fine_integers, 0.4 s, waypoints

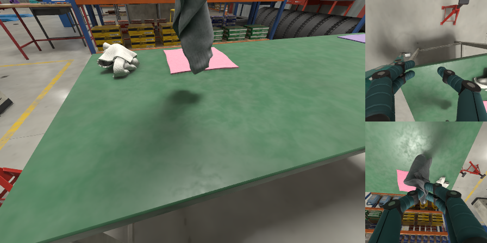R 496 -34 1241, 26 7 -96, -35 94 -2, 0, tips 0 -12 145, 12 4 147, -12 4 147. L 379 341 1000, 0 0 -100, 100 -3 0, 45, tips 0 32 145, 12 -30 146, -12 -31 146. Base. Head -3 43. Camera 191 -4 1037, 73 -4 -68, -5 -100 0
49551,-3382,124059,-5119,28245,400,0,0,-1227,14501,1152,377,14698,-1151,420,14662,37916,34090,100022,-22498,-21916,-9,4531,0,3177,14539,1151,-3038,14628,-1152,-3089,14633,0,0,0,-511,7503

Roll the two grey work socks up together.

49760,-3930,124839,-3820,28238,469,0,0,1039,13298,1152,-1543,13682,-1151,-1304,13750,37931,34097,100076,-22501,-21920,-17,4536,0,3234,14545,1151,-3036,14621,-1151,-3018,14640,10,-38,1,-508,7501
